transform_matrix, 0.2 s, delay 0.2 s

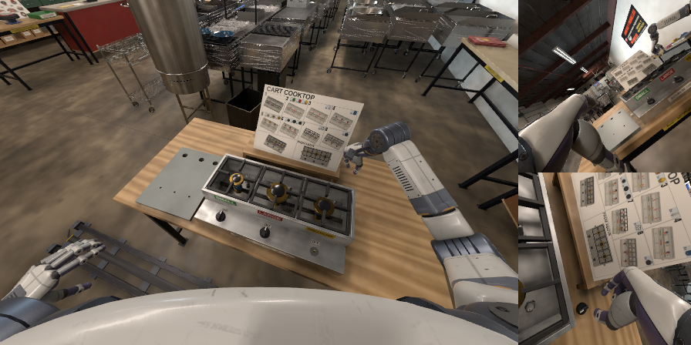R 564 -368 993, -15 -25 -96, 94 27 -22, 15, tips 15 26 125, 16 68 126, 6 43 74, -10 40 66, -22 39 59. L 208 440 1011, 56 -32 -76, -66 38 -65, 96, tips 15 12 123, 21 -106 124, 4 -106 125, -13 -107 121, -28 -104 102. Base. Head 0 52. Camera 125 0 1523, 62 0 -79, 0 -100 0
right matrix: -0.310 0.938 -0.154 0.564 0.931 0.266 -0.251 -0.368 -0.194 -0.221 -0.956 0.993; gripper: 0.015; thumb: 0.015 0.026 0.125; index: 0.016 0.068 0.126; middle: 0.006 0.043 0.074; ring: -0.010 0.040 0.066; little: -0.022 0.039 0.059
left matrix: -0.494 -0.664 0.561 0.208 -0.869 0.376 -0.320 0.440 0.002 -0.646 -0.763 1.011; gripper: 0.096; thumb: 0.015 0.012 0.123; index: 0.021 -0.106 0.124; middle: 0.004 -0.106 0.125; ring: -0.013 -0.107 0.121; little: -0.028 -0.104 0.102
base: 0.000 0.000 0.000
head: 0.001 0.906

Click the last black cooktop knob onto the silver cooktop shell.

right matrix: -0.555 0.832 -0.009 0.564 0.804 0.534 -0.262 -0.385 -0.213 -0.152 -0.965 0.954; index: 0.015 0.068 0.126; ring: -0.010 0.040 0.067
left ring: -0.013 -0.107 0.122; little: -0.029 -0.105 0.102
